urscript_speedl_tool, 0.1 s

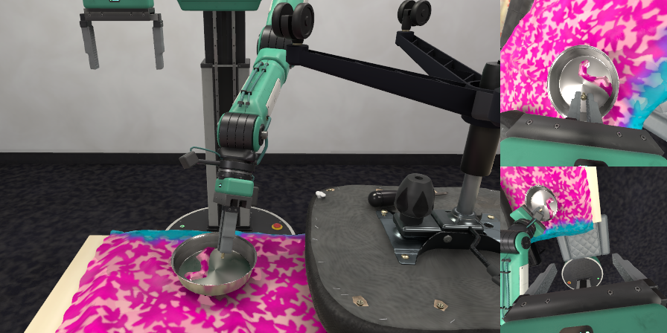R -228 118 740, 0 100 0, -100 0 1, 110. L -45 419 590, -13 88 -46, -27 42 87, 11. Camera 465, 0 41 91, 100 0 0

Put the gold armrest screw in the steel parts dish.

speedl(in_tool([0.000, 0.000, 0.000, 0.00, 0.00, 0.00]), a=5) # right
rq_move(0) # right
speedl(in_tool([-0.009, 0.013, 0.019, 0.00, 0.00, 0.00]), a=5) # left
rq_move(237) # left
